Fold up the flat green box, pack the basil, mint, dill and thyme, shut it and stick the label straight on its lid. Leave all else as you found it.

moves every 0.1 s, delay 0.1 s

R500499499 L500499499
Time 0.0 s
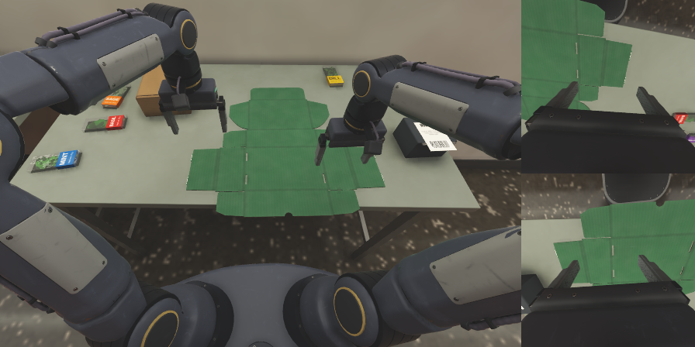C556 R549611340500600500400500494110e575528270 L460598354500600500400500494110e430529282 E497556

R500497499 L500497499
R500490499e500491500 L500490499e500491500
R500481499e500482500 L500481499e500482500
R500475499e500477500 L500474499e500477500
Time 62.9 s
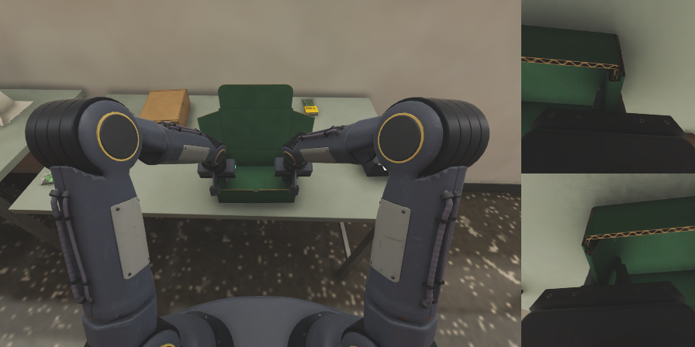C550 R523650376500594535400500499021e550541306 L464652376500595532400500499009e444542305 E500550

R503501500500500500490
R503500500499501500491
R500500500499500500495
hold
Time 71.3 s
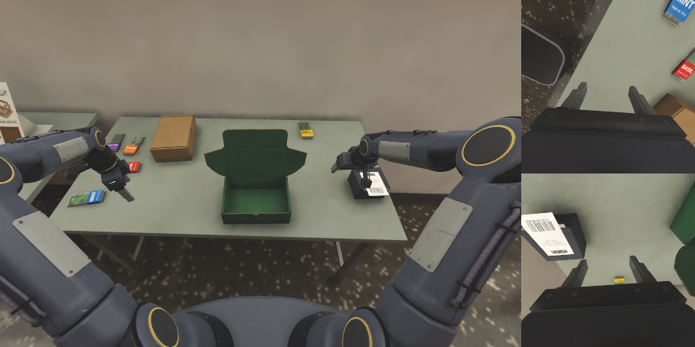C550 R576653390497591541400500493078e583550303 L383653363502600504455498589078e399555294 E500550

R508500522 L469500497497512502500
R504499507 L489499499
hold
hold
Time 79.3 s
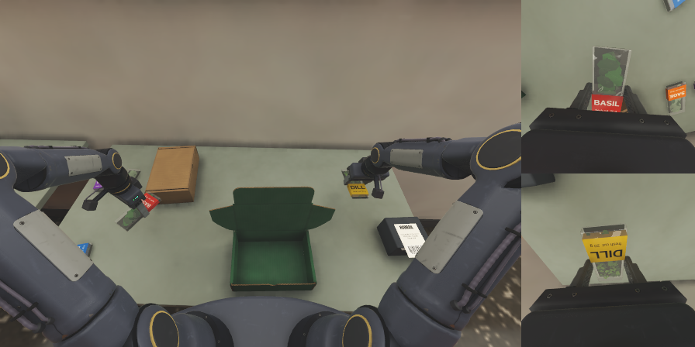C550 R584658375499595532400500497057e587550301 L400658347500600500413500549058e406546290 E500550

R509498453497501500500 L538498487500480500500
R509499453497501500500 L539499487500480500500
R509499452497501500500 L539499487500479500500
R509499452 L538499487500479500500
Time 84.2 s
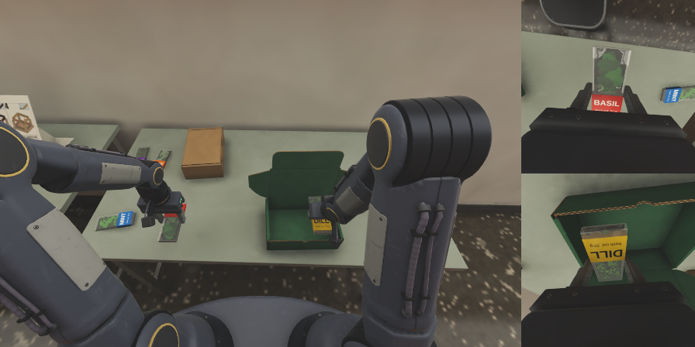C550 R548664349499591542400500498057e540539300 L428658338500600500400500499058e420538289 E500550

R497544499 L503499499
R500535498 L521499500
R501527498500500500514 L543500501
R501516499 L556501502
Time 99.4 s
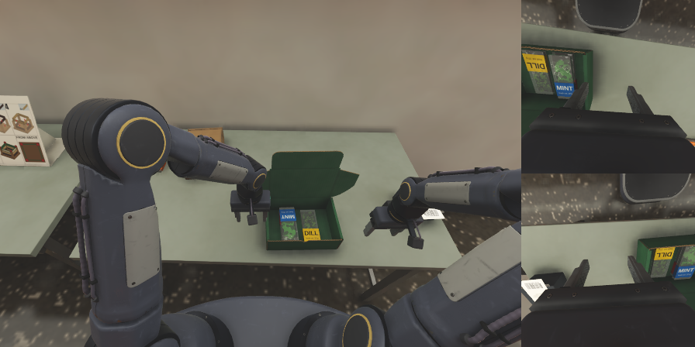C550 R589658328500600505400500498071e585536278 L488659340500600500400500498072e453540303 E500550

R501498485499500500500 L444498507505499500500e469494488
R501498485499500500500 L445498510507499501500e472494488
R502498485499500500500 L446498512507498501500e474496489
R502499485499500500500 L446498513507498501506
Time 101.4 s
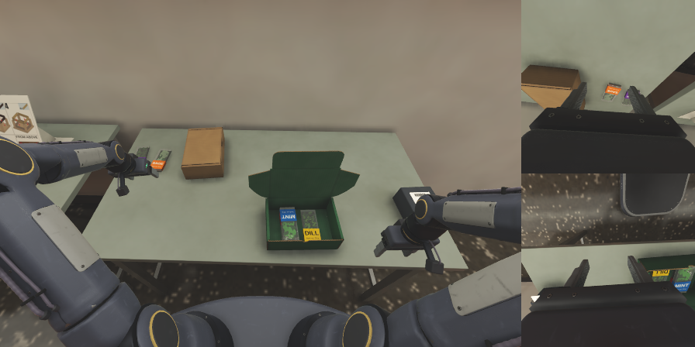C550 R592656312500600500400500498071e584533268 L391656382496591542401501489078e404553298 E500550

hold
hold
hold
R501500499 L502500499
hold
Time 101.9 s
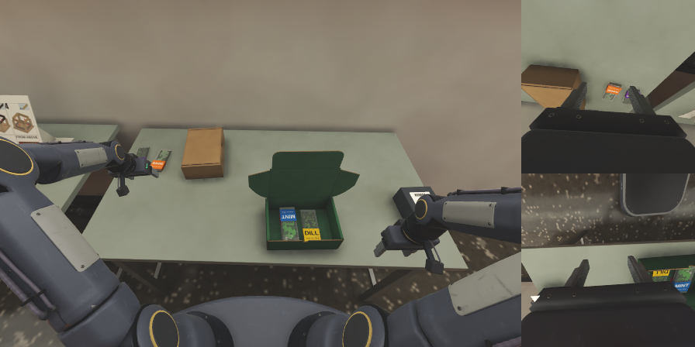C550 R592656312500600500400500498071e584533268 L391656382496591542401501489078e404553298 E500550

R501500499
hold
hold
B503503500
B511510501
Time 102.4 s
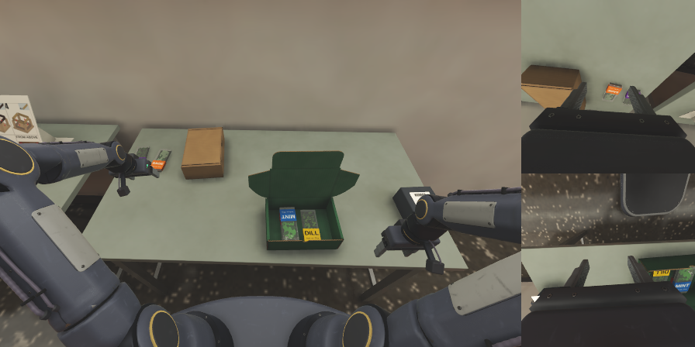C550 R592657312500600500400500498071e584533269 L392656382496591542401500489078e404553298 E500550

B521521502
L498501501 B532531503
B539538503
B542541503
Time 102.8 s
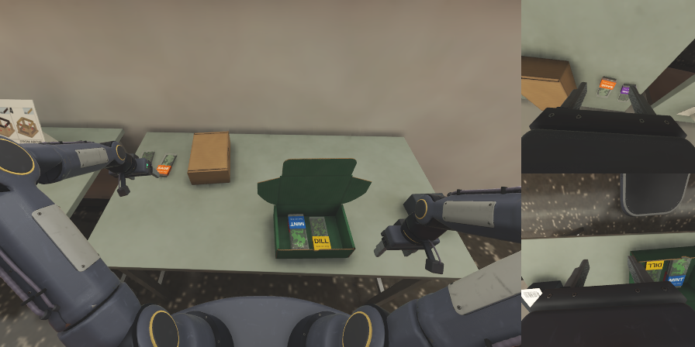C550 R591657313500600501400500498071e583533270 L391656383496590542401500489078e403553299 E500550

B540540503
B537536503
B527527503
B517517502
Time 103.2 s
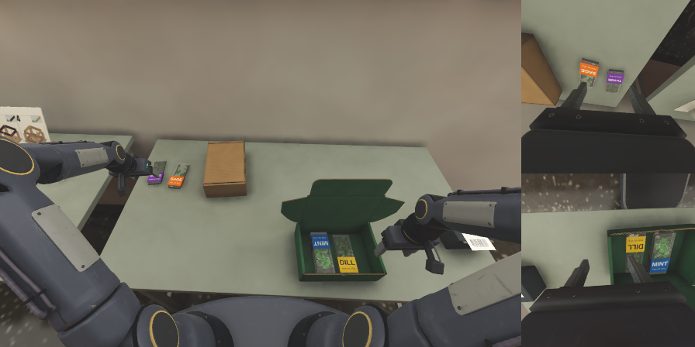C550 R592656312500600500400500498071e586533266 L392657382496591542401501489078e407553296 E500550

hold
hold
hold
hold
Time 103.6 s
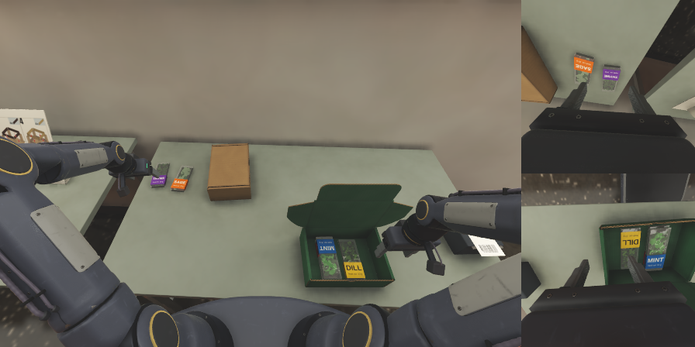C550 R592656312500600500400500498071e584533268 L392656382496590542401500489078e404552298 E500550

R499500501
hold
hold
L496505518
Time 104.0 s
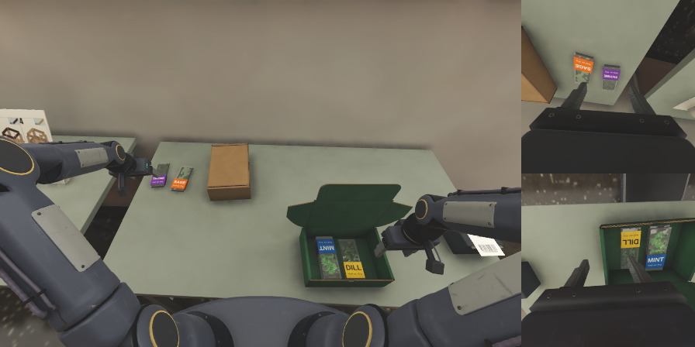C550 R592657312500600500400500498071e584533269 L392656382496591542401501489078e404553298 E500550

L491514537500501500500
L491525543
L491531539
L492536532501501501500
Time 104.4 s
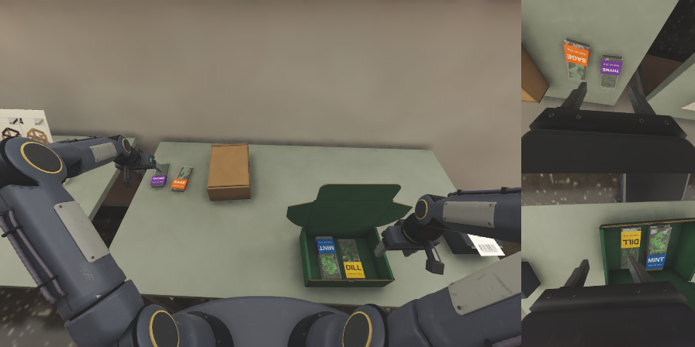C550 R592657312500600500400500498071e584533269 L389664397497591542400501490078e403563307 E500550

L493536526
L496525516
hold
L500499500
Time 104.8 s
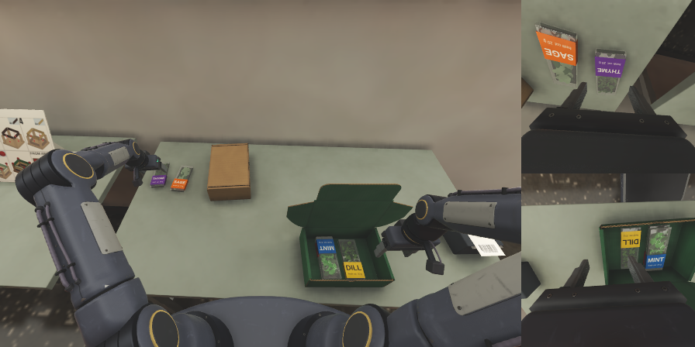C550 R592657312500600500400500498071e584533268 L386676406496591542400500491078e402579317 E500550

L500498499500500500500
hold
hold
L500511505
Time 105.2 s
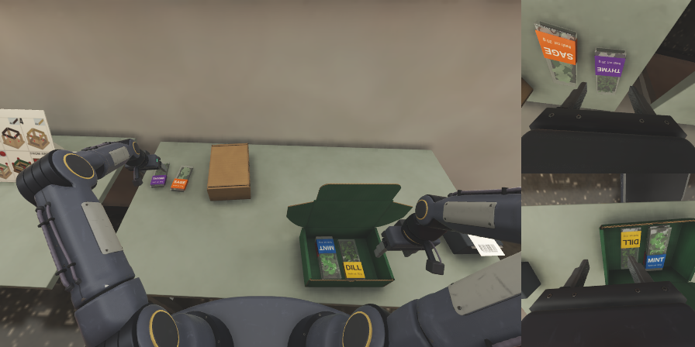C550 R592657312500600500400500498071e584533268 L386676406496591542400500491078e402579317 E500550

L500523511
L500528513
L500524511500500500478
L500517507
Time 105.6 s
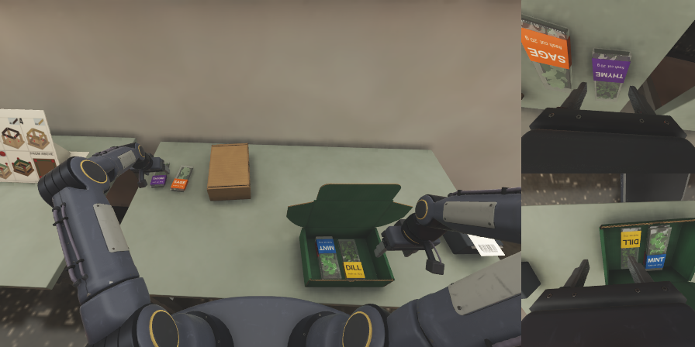C550 R592657312500600500400500498071e584533268 L386684410496591542400500491078e403588321 E500550

L500509504
L499503501
L500500500
hold
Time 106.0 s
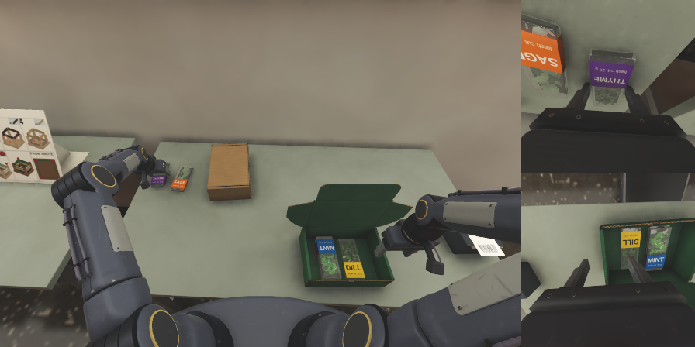C550 R592657312500600500400500498071e584533268 L386689412496591542400500491059e404594323 E500550

hold
hold
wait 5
L500477494
L503456488
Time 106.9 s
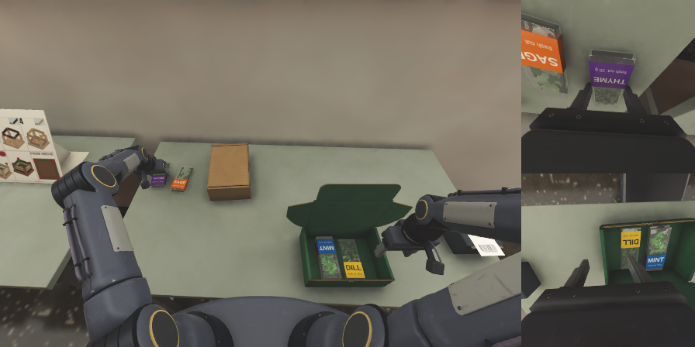C550 R592657312500600500400500498071e584533268 L386689412496591542400500491058e404594323 E500550

L511448483500501500500
L521455478498501500500
L527461475497501500500
L532466473497502500500
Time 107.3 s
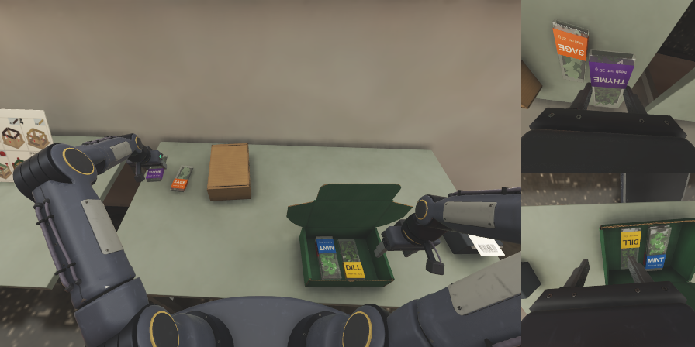C550 R592657312500600500400500498071e584533268 L392669405497591541400500492058e405575317 E500550

L534468471497502500500
L535467471496501500500
L535468472496501500500
L535468472496502500500
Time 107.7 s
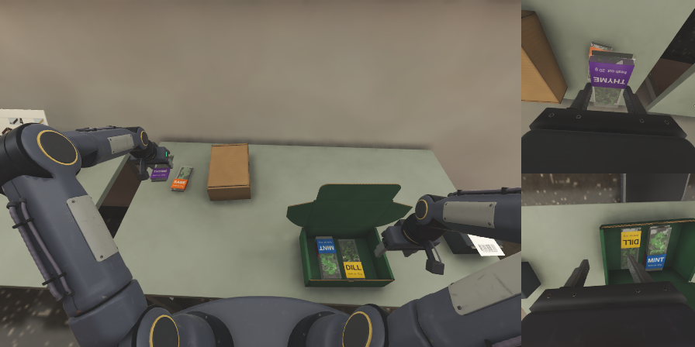C550 R592657312500600500400500498071e584533269 L406655394497593537400500494058e411557309 E500550

L534468471497502500500
L534468472497501499500
L535469472496501499500
L534469472496501500500
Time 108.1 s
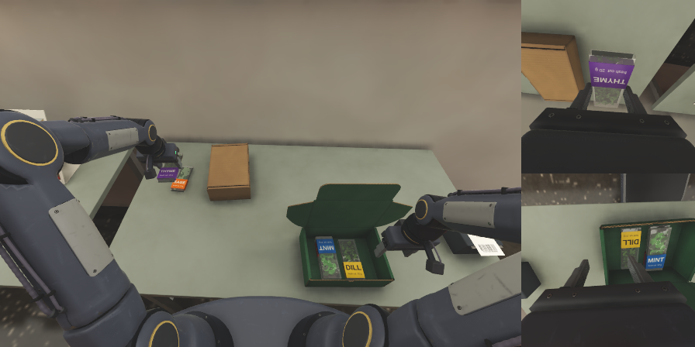C550 R592657312500600500400500498071e584533269 L420642382499594533400500496058e418544299 E500550

L534469472497501500500
L534468472497501500500
L535467472496502500500
L532469473496502500500
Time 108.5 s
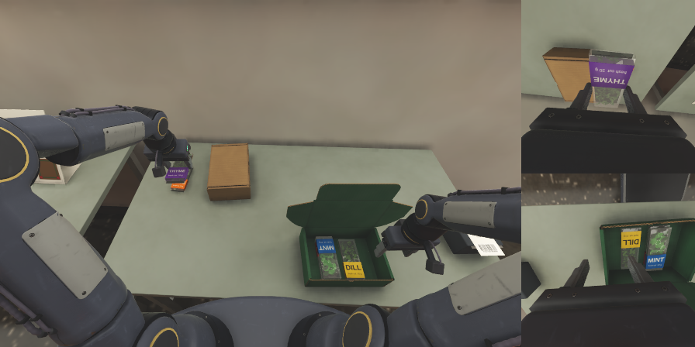C550 R592657312500600500400500498071e584533269 L435629371499596529400499497058e423536288 E500550

L520481482
L507493493
hold
hold
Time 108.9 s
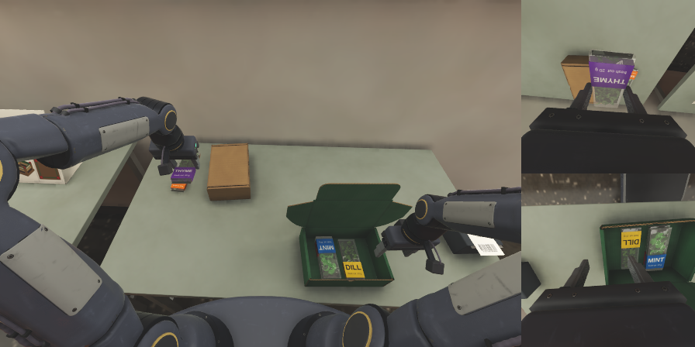C550 R592657312500600500400500498071e584533269 L442623365499597526400499499058e425532281 E500550

hold
hold
B498498500
B494493500
B487484500
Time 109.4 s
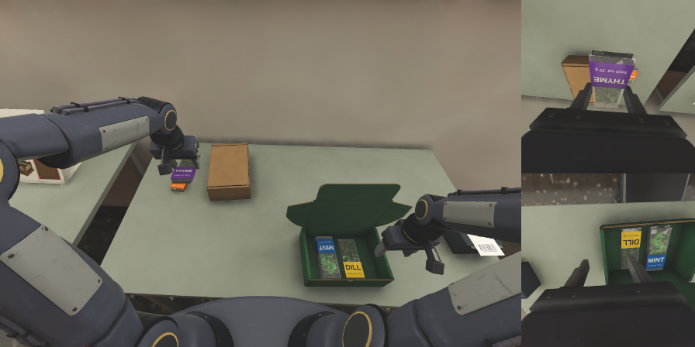C550 R592657312500600500400500498071e584533269 L442623365499597526400500499058e425532281 E500550

B479475500
B473468500
B467461500
B463456500
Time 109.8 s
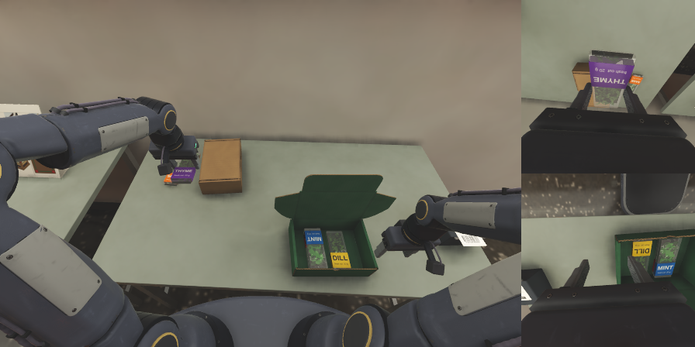C550 R592657312500600500400500498071e582533270 L442623365499597526400500499058e423532282 E500550

B458452500
B457450500
B456448500
B455447500
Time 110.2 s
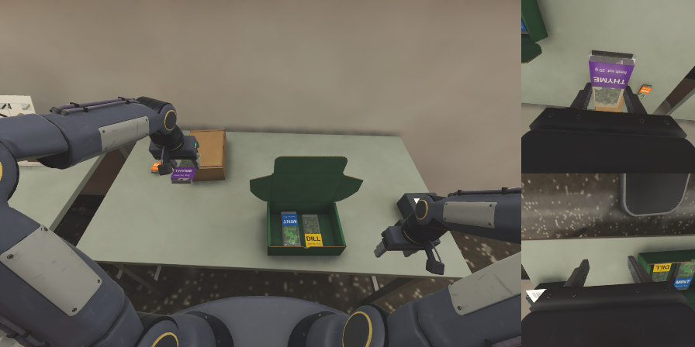C550 R592657312500600500400500498071e584533269 L442623365499597526400500499058e425532281 E500550

B457449500
B459451500
B462456500
B466461500
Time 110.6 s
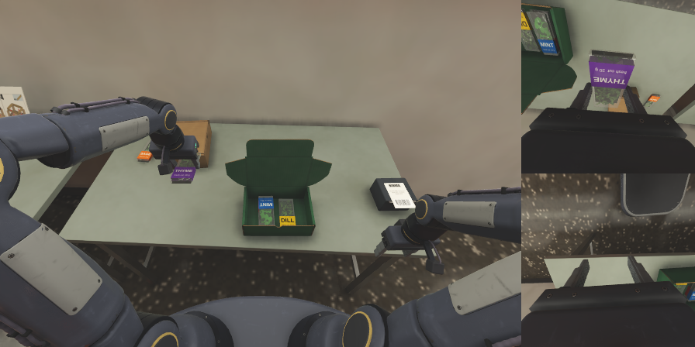C550 R592657312500600500400500498071e581533271 L442623366499597526400499499058e422532284 E500550

B473469500
B480475500
B487484500
B494493500
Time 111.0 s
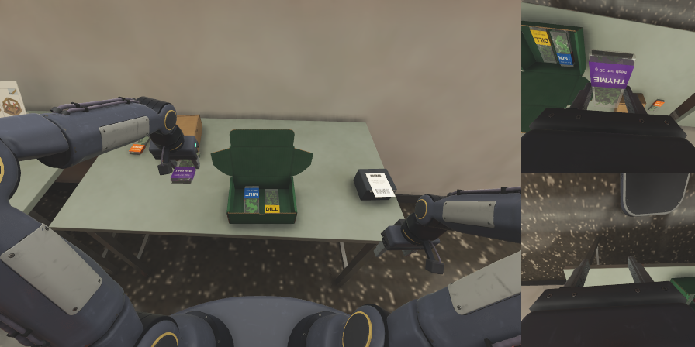C550 R591657313500600500400500498071e582533270 L442623366499597526400499499058e423533283 E500550

hold
hold
hold
hold
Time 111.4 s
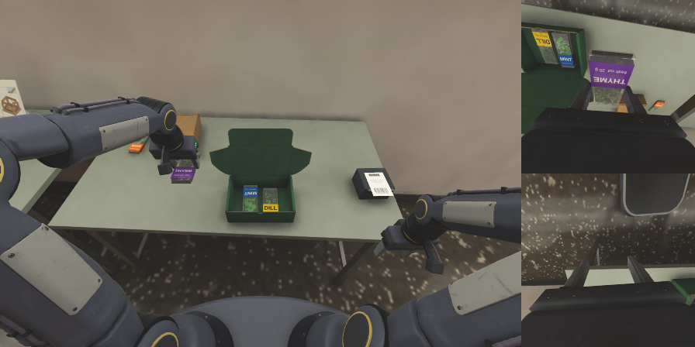C550 R592657312500600500400500498071e584533269 L442623365499597526400500499058e425533281 E500550

hold
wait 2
R500500499 L500500499
R500505499e500505500 L500504499e500505500
R500511499e500512500 L500511499e500512500
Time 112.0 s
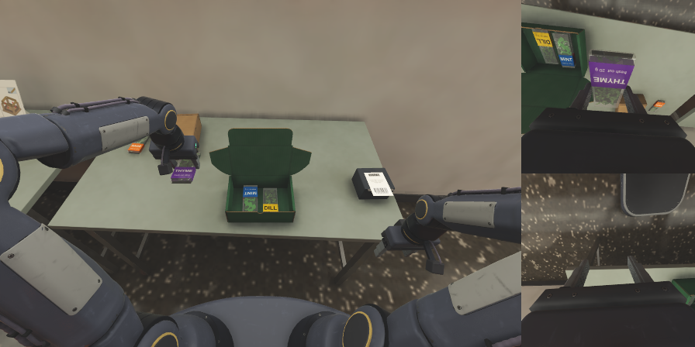C550 R592657312500600500400500498071e584533269 L442623365499597526400500499058e425532281 E500550

R499518499e500519500 L499518499e500519501
R499523499e501522503 L499523499e500522501
R500527499e502524506 L499527499e500523503
R500524499e501523504 L500525499e500522502
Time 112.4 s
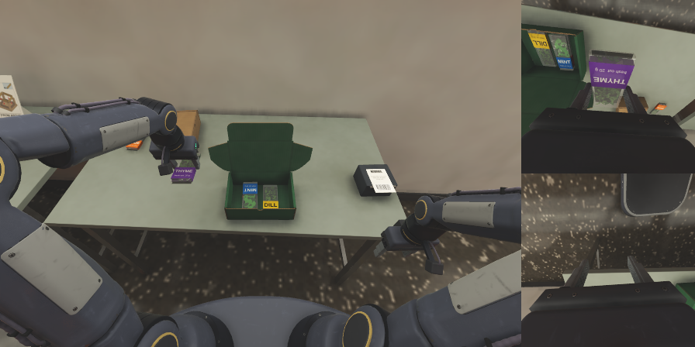C550 R592657312500600500400500498071e584533270 L442623365499597526400500499058e425533282 E500550

R500520499e500521500 L500521499e500521500
R500519499e500521499 L500519498e500521500
R500520499e500521500 L500520498e500521500
R500520499e500521500 L500520499e500521500
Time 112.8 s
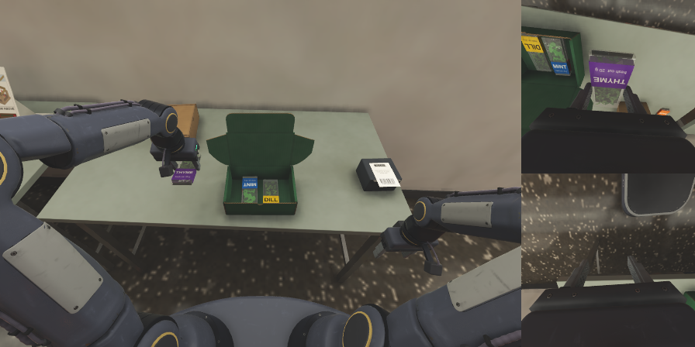C550 R592658312500600500400500498071e584534270 L442625365499597526400500499058e425533282 E500550

R499519499e500521500 L499519499e500521500
R499520499e500521500 L499520499e500521500
R500519499e500521500 L500519499e500521500
R500520499e500521500 L500519499e501521500
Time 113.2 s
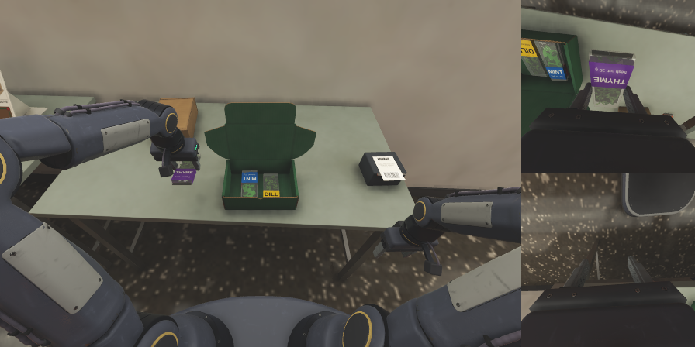C550 R592658312500600500400500498071e584533270 L442624365499597526400500499058e425533282 E500550

R500519500e499521499 L500519499e500521500
R500515500e498519495 L500514499e500521498
R500508499e498513495 L499508499e500514498
hold
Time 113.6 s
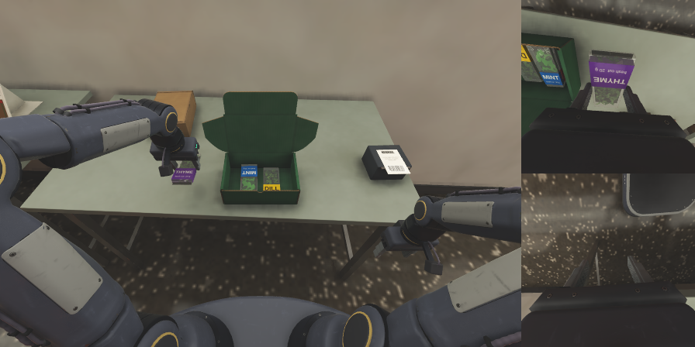C550 R592657312500600500400500498071e584533269 L442623365499597526400500499058e425533282 E500550

hold
L500500500
hold
hold
